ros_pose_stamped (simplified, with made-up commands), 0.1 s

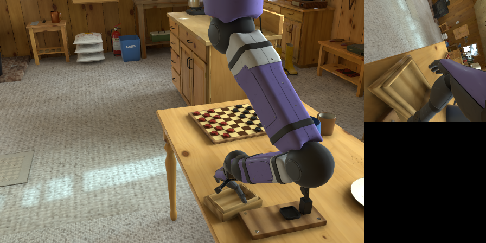R 112 -85 61, 3 -40 -92, 100 9 -1, 93, tips 14 -24 116, 21 117 111, 4 118 115, -13 119 111, -28 111 91. Base. Camera -797 491 835, 83 -36 -43, -41 -91 -3
pose: {position: {x: 0.1123, y: -0.0850, z: 0.0614}, orientation: {x: 0.658, y: 0.724, z: -0.141, w: 0.149}}
gripper: {position: 0.0931}
thumb: {thumb_x: 0.0143, thumb_y: -0.0238, thumb_z: 0.1156}
index: {index_x: 0.0210, index_y: 0.1169, index_z: 0.1109}
middle: {middle_x: 0.0039, middle_y: 0.1182, middle_z: 0.1146}
ring: {ring_x: -0.0126, ring_y: 0.1187, ring_z: 0.1109}
little: {little_x: -0.0283, little_y: 0.1114, little_z: 0.0911}
base: {forward: 0.0000, left: 0.0000, turn_left: 0.000}

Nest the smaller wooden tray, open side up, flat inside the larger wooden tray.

pose: {position: {x: 0.1137, y: -0.0795, z: 0.1055}, orientation: {x: 0.659, y: 0.724, z: -0.141, w: 0.149}}
thumb: {thumb_x: 0.0153, thumb_y: -0.0244, thumb_z: 0.1149}
index: {index_x: 0.0209, index_y: 0.1175, index_z: 0.1105}
middle: {middle_x: 0.0039, middle_y: 0.1189, middle_z: 0.1142}
ring: {ring_x: -0.0125, ring_y: 0.1192, ring_z: 0.1104}
little: {little_x: -0.0282, little_y: 0.1145, little_z: 0.0887}
base: {forward: -0.0001, left: -0.0002, turn_left: 0.000}
